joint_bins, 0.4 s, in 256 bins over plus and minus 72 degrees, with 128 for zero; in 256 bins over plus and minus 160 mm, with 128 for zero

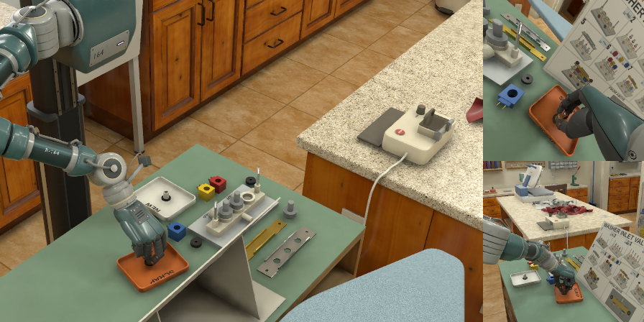R joints 89 71 -122 118 31 -45 78, 481 -262 880, -1 0 -100, 100 -1 -1, 7, tips 15 37 124, 23 60 125, 6 57 125, -10 42 60, -22 40 55. Torso joints 747. Base. Camera 1312 -1154 2045, -45 67 -59, 81 59 5

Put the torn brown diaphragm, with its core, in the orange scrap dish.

128 128 128 128 128 128 128 0 128 128 128 128 128 128 128 128 128 128 128 128 128 128 128 128 128 128 128
